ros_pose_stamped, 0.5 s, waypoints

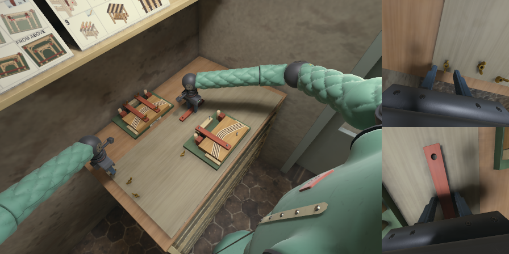R 832 -276 28, 0 0 -100, 99 16 0, 44. L 789 283 63, 0 0 -100, -98 -19 0, 40. Base. Camera 199 224 914, 48 -36 -80, -66 -75 -5
right_pose: {position: {x: 0.8321, y: -0.2763, z: 0.0279}, orientation: {x: 0.648, y: 0.762, z: -0.001, w: 0.001}}
right_gripper: {position: 0.0438}
left_pose: {position: {x: 0.7886, y: 0.2833, z: 0.0627}, orientation: {x: -0.771, y: 0.636, z: 0.000, w: 0.002}}
left_gripper: {position: 0.0399}
base: {forward: 0.0000, left: 0.0000, turn_left: 0.000}

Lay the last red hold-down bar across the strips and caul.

right_pose: {position: {x: 0.8322, y: -0.2761, z: 0.0276}, orientation: {x: 0.648, y: 0.762, z: -0.001, w: 0.001}}
right_gripper: {position: 0.0173}
left_pose: {position: {x: 0.7886, y: 0.2832, z: 0.0624}, orientation: {x: -0.771, y: 0.636, z: -0.001, w: 0.001}}
